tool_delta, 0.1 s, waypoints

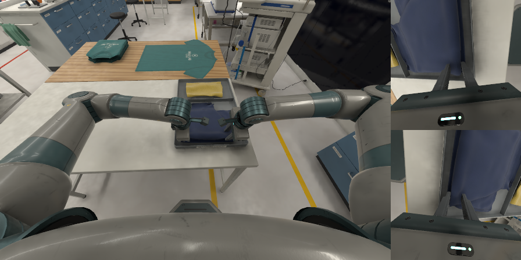R 160 541 356, -8 96 28, -5 -29 96, 34. L -45 541 355, 3 96 29, 4 29 -96, 35. Base. Head 0 54. Camera 1415, 0 82 58, 100 0 0

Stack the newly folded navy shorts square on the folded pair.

R500500500500500500500 L500500500 B501501500 E498500
